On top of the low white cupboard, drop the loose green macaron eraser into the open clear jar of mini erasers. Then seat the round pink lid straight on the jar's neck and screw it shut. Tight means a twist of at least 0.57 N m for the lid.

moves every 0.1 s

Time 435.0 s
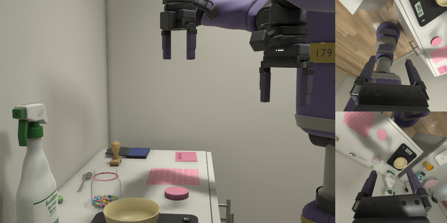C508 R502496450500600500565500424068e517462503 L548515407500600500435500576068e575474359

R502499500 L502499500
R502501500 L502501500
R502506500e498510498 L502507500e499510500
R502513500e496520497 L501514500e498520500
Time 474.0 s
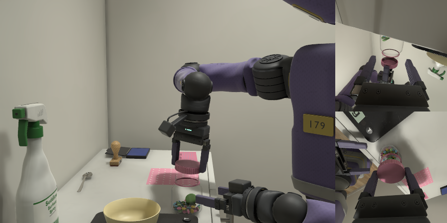C508 R508557447491599505414490549060e514508501 L519570437428509569430498428068e599558373

L499501501e504506511
Le501502505
Le499500501
Le499500500
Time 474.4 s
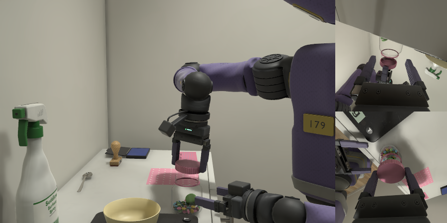C508 R508557447491599505414490550060e514508501 L518570437428508569431500427068e600559376

Le499500500
Le499500500
Le499500501
Le499500501
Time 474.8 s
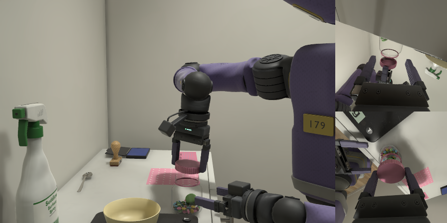C508 R508557447491599505414490550060e514508501 L518570437428508569431500427068e600559376

L502499500501500500500e499500501
Le499500500
L501499500
hold
hold
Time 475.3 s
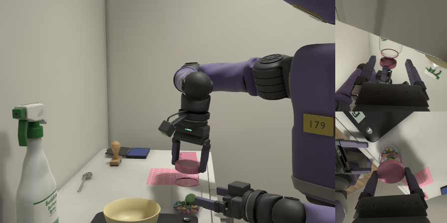C508 R508557447491599505414490550060e514508501 L518570437428507569431501427068e600559376

hold
hold
hold
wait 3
R502500500500497500500
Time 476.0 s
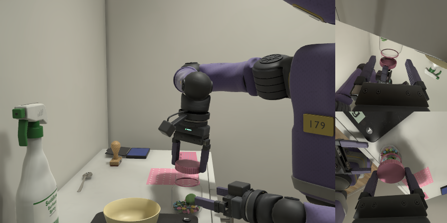C508 R508557447491599505414490550060e514508501 L518570437428507569431501427068e600559376

R502503500500486500500
R501506500500476501500
R501507501500483501500
R502505501500494500500
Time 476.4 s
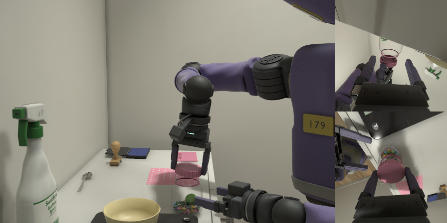C508 R508560448490599503404489528060e515508502 L518570437428507569431501427068e600559376

R501503500
R499501500
R498500501
R499501501 L501499501
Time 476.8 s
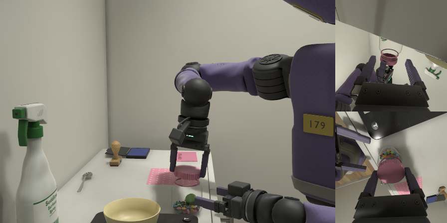C508 R507561448490599503404490526060e515508502 L518570437428507569431501427068e600559376

R500502500500500498500 L497502505
R501502500499500495500 L492505510499500501500
R502503500498500494500 L489504512
R502504500498500494500 L488503513
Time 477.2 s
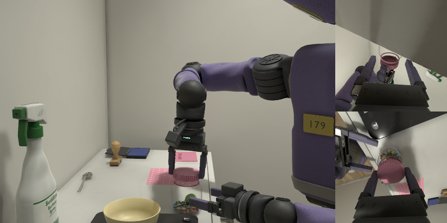C508 R507563448496600501404496527060e516508502 L515572441428507569431499428068e597561381

R502503499 L489501511
R502503500 L491499509
L496499506
L500499502
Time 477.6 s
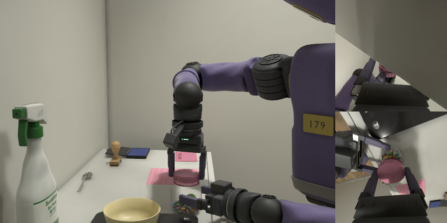C508 R507563448499600501404499527060e516508502 L510572445428507569431499427068e593561386

hold
hold
hold
L501499500
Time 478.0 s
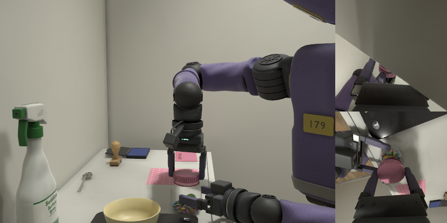C508 R507563448499600501404499527060e516508502 L510572445428507569431499427068e593561386

hold
L502498500
hold
hold
